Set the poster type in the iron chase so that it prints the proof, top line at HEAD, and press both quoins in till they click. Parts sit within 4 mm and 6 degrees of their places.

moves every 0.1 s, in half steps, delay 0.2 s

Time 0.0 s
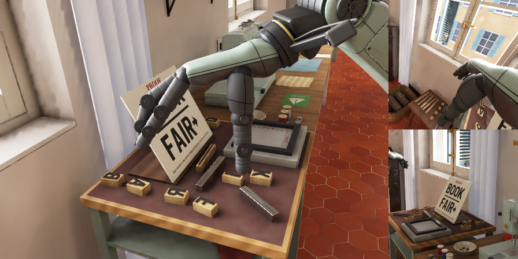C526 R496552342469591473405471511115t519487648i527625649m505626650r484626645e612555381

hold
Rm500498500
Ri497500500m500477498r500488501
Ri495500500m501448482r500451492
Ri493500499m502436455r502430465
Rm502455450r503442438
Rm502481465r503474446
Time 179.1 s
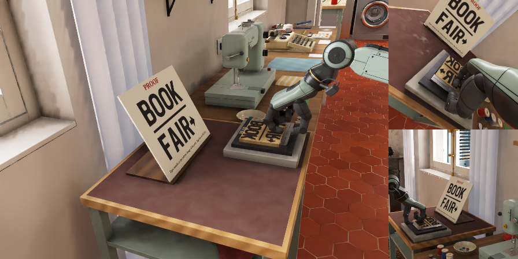C526 R558609457505600504407503537011t523533629i524573629m508553577r487551568e653557395

R502494499m500500507r500500506
R502476499t500501500i499505502m500500506
R500464500i500500501
R500460500i500496500r500500501
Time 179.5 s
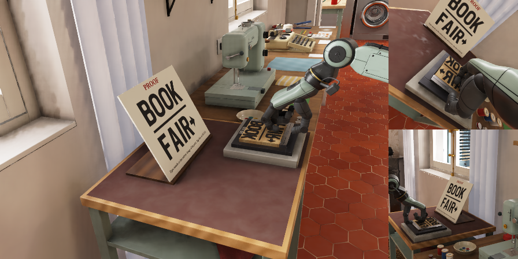C526 R558608457505600504407503537016t522533629i522584631m508552587r487548578e653557395

R500470500i501495500
R498486501i501496499
hold
hold
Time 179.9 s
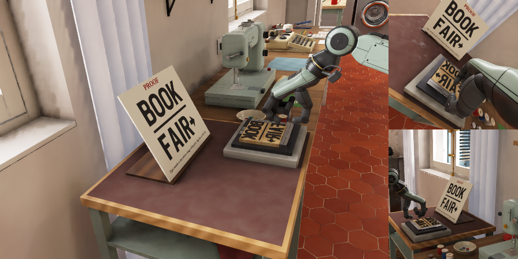C526 R558600457505600504407503537014t522534629i523581631m508553589r487548579e652557396

hold
Rt504502501i499504503m500500502
Rt530516502i499521511m499499518r500499508
Rt551538494i501561505m497534554r498510539
Rt552557477i505574491m497597551r494559563
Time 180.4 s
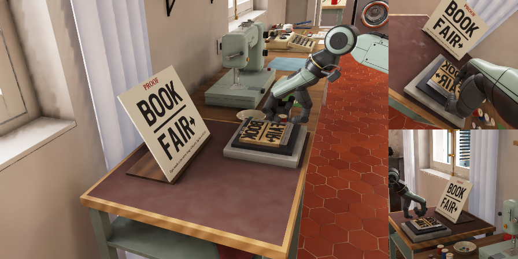C526 R558600457505600504407503537013t523534629i523580631m508553590r487548579e652557396

Rt526565463i511563476m499621514r492611537
Rt497555464i510532480m501588482r494607498
Rt486534476i507512489m501536479
Rt492512490i501499502m500507494
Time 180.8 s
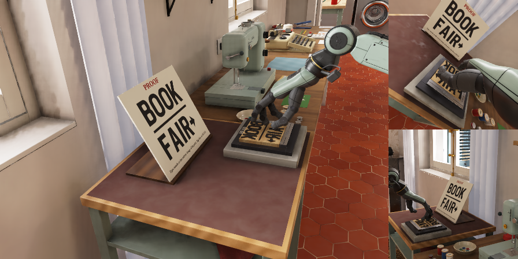C526 R558600457505600504407503537041t585591611i528659628m505642649r481607646e652557396

Rt497493506i493473522m499474515r500493505
Rt493475516i489435535m499418518r502446522
Rt480458517i491405526m501386478r506396498
Rt466449504i497417507m503412446r508399453
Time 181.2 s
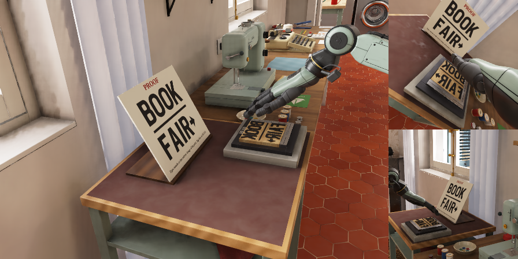C526 R558600457505600504407503537026t573621590i531663626m505670634r478665624e652557396

Rt466456494i501453497m502461448r506442442
Rt476472492m501493476
Rt487487495i500498499m501499493
Rt490493495i499503501m500500497r500500493
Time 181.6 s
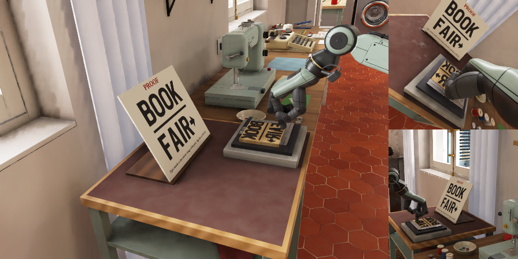C526 R558600457505600504407503537000t541567603i523559650m507554597r486549595e652557396

R502502499502500505500t496498497
R506506499504502518500t498499498m500500499
R513512499507502530500
R515514500509500540500
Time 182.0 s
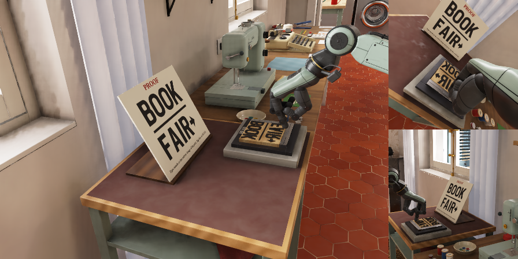C526 R558600457503600505407501537000t528553598i523559649m508553590r487548581e653557395

R513514499510500537500
R511514500508502527500
R507514501505502515500
R503516501
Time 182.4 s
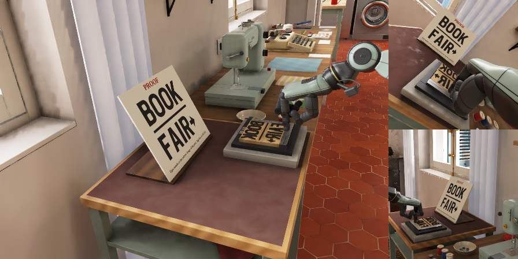C526 R560603457478597510410476537000t527553596i523558649m508553590r487548580e664558387

R500518500
R502524499
R502530499
R500536500
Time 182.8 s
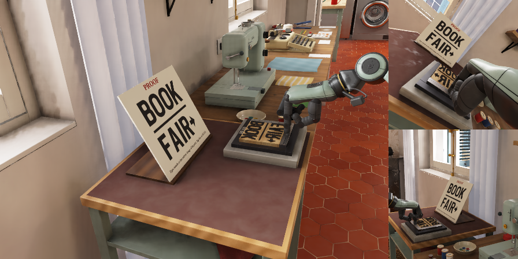C526 R560605458471595513413468537000t527553596i523557649m508553590r487548580e666558384

R500540500
R501544497498500495500
R501544497
hold
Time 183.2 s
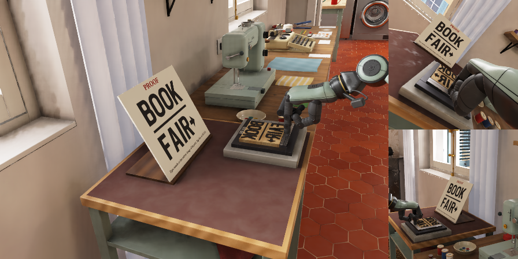C526 R560605458469594513413466537000t527553596i523556649m508553590r487548580e666558384

hold
R501536497i500502501
R501526497
R499512498
R496498502
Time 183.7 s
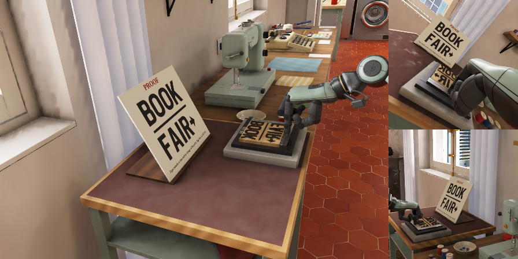C526 R560605458469594513414466537000t527553596i523557649m508553590r487548580e667558384

R492482512
R487468530
R480476553
R473492571i499500500
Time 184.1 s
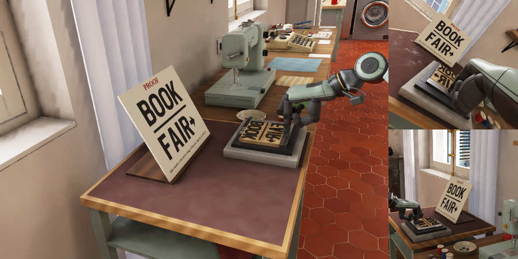C526 R559604459471595512413469538000t527553596i523558649m508553590r487548580e666559385

R471506572
R473512562
R482514543
R493516523
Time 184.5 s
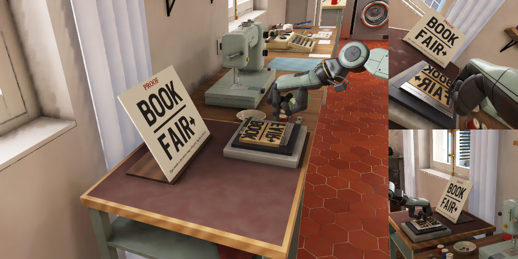C526 R554601472472595512412469537000t527553596i523558649m508553590r487548580e656558395

R497518508
R499518503
R500518500
R502524499i500501500
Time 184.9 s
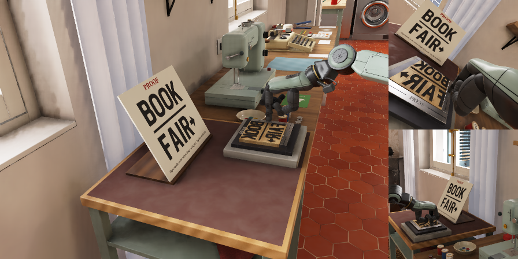C526 R551605479472595512412470537000t527553596i523558649m508553590r487548580e652556401

R502532499
R500538500
R501540497i499503501
R501542497i499503501
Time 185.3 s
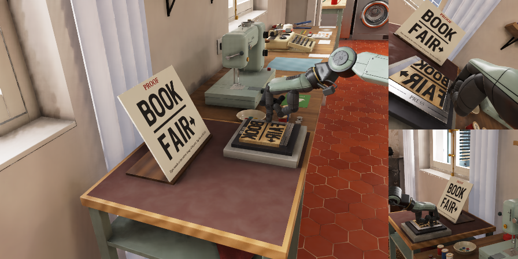C526 R551605479470595513413467537000t527552597i523556648m508553590r487548580e652556401

R501544497i499503501
Ri499504501
hold
hold
R500534500i499505502
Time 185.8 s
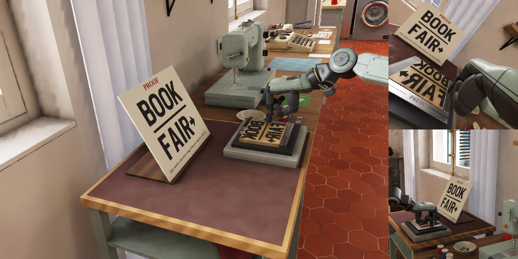C526 R551605479469594513414466537000t527552597i523556648m508553590r487548580e652556401

R500524500
R500510500
R500496500
R500474500
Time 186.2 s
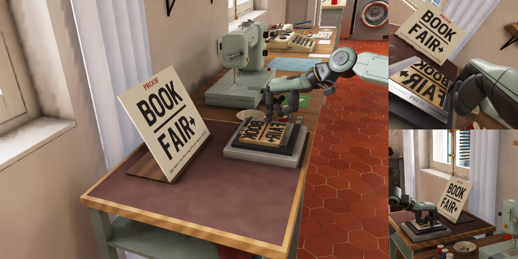C526 R551605479470595512413468537000t527552597i523557649m508553590r487548580e652556401

R501448502502500499500i500501500
R508432507505500498500i500499500
R516428515510502498500i500499500
R523434527512502497500
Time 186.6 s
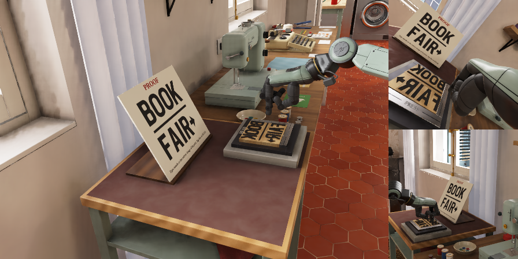C526 R551597479472595513413469537000t527553596i523558649m508553590r487548580e652557400

R529448535514502496500
R531468539512502497500
R531488534507502497500
R522498525
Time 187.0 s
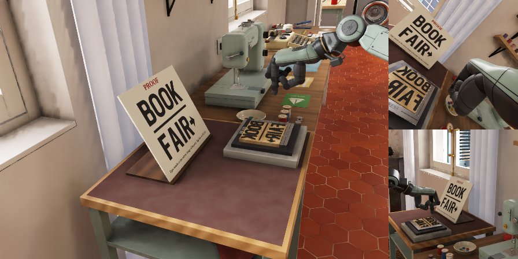C526 R557584486474594523412467535000t527553596i523557649m508553590r487548580e653556401

R512502517502500499500
R506502508
hold
hold
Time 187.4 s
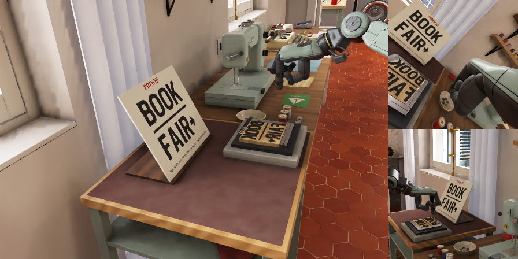C526 R561584491475594525412467535000t527553596i523557649m508553590r487548580e653556402

hold
Rt500501502i500504501m500500501
Rt499499520i498520505m499501514r500499505
Rt496479544i498537505m498517540r499501528
Rt493446548i501555501m498543554r497533558
Rt495441529i504550496m498568541r497563557
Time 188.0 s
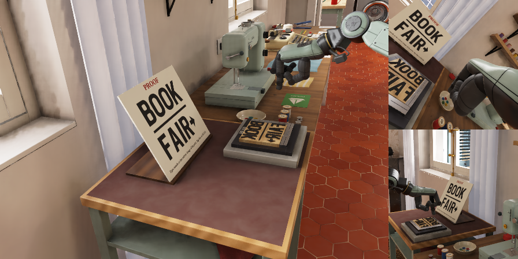C526 R561583491475594525412467535000t527553602i523562650m508552594r487548581e653556402

Rt497456507i502531495m499556518r498573532
Rt499481498i504514496r500539508
Rt499493498m500510499r500518498
Rt500497499m500503500r500509498
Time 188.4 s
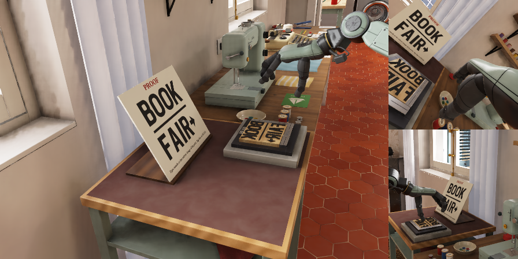C526 R561584491475594525412467535104t520494649i525619651m505616650r483605647e653556402

hold
Rr500504500
hold
hold
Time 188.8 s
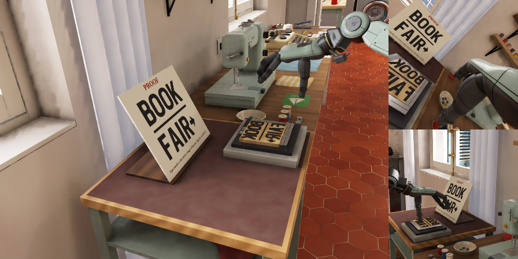C526 R561583491475594525412467535115t520487647i527620651m505626650r483626645e653556402

hold
hold
hold
hold
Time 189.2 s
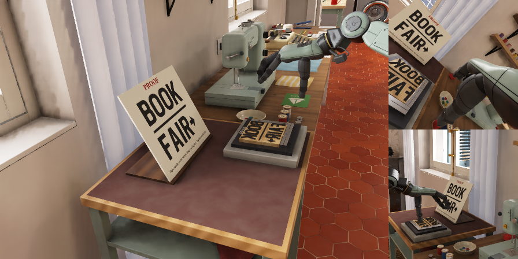C526 R561583491475594525412467535115t520486647i527620651m505626650r483627646e653556402

hold
hold
hold
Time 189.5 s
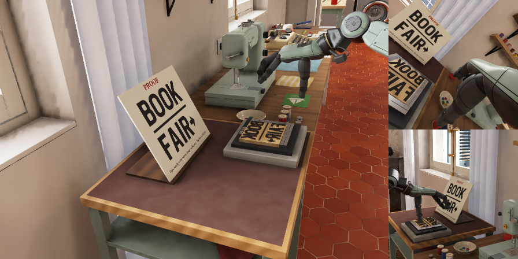C526 R561583491475594525412467535115t520486647i527620651m505626650r483627646e653556402

hold
hold
hold
hold
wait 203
done
